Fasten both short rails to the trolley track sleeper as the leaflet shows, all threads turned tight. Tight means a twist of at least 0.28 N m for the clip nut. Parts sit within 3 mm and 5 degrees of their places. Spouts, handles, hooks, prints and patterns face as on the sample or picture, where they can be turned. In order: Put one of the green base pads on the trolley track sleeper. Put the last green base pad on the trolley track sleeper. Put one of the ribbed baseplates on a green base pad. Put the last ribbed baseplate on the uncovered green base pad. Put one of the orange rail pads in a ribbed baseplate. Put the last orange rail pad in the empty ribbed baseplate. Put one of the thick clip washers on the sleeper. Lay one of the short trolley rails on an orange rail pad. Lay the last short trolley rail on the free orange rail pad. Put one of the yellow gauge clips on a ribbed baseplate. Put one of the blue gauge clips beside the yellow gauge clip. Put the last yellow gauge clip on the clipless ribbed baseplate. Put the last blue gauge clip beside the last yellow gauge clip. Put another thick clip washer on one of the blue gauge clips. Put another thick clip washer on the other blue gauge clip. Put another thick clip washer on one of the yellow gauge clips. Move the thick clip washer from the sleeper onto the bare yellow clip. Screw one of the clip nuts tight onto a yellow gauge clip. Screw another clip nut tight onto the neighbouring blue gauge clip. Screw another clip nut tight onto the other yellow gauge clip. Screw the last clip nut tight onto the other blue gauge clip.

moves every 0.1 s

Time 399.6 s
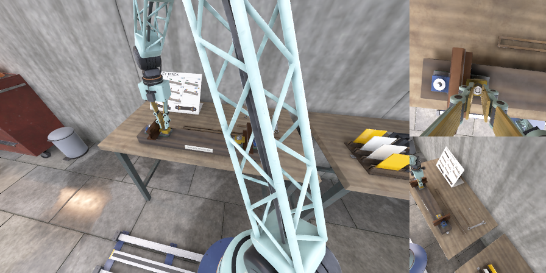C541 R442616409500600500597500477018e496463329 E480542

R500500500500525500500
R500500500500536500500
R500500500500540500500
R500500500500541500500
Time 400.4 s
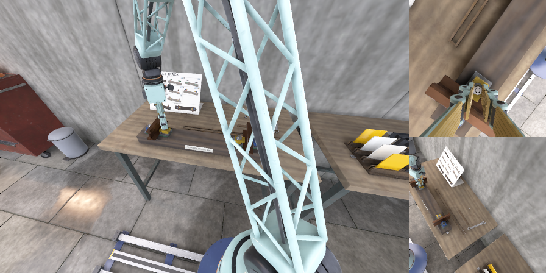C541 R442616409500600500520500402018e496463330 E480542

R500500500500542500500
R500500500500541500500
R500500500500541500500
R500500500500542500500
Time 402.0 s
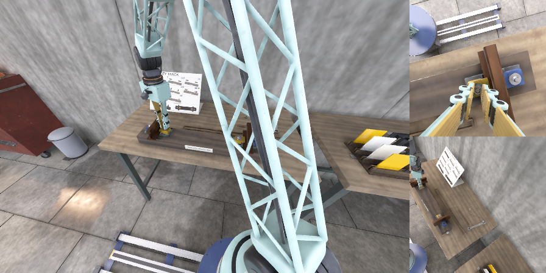C541 R442616409500600500422500563018e496463329 E480542

R500500500500541500500
R500500500500541500500
R500500500500542500500
R500500500500542500500
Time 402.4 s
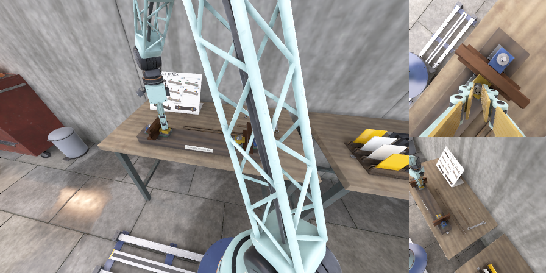C541 R442616409500600500473500596018e496463329 E480542

R500500500500542500500
R500500500500541500500
R500500500500542500500
R500500500500542500500
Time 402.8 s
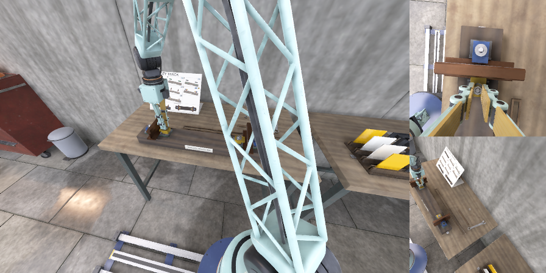C541 R442616409500600500533500594018e496463329 E480542

R500500500500537500500
R500500500500529500500
R500500500500520500500
R500500500500512500510
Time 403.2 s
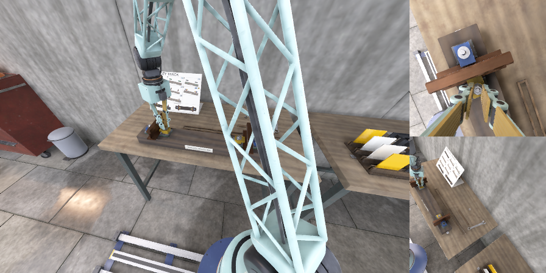C541 R442616409500600500566500575018e496463329 E480542

R500500500500507500505
hold
hold
hold
hold
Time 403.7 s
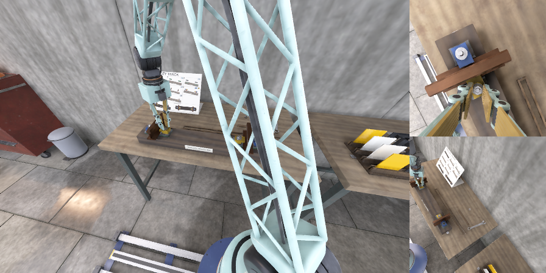C541 R442616409500600500569500572023e496463329 E480542

R500498500500485500500
R500496500500470500500
R500496500500462500500
R500498500500460500500
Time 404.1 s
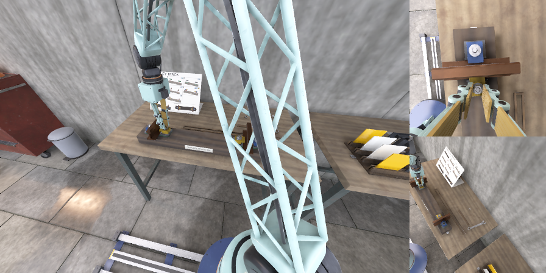C541 R442615409500600500533500594023e497463329 E480542

R500500500500459500500
R500500500500459500500
R500500500500459500500
R500500500500459500500
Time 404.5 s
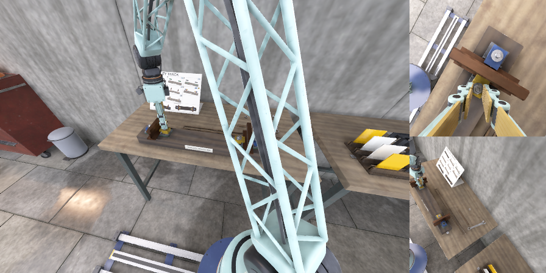C541 R442615409500600500474500596023e497462329 E480542

R500500500500459500500
R500500500500459500500
R500500500500458500500
R500500500500458500500
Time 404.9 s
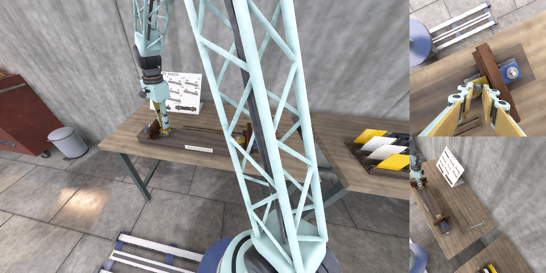C541 R442615409500600500423500564023e497462329 E480542

R500500500500459500500
R500500500500459499500
R500500500500459499500
R500500500500459500500
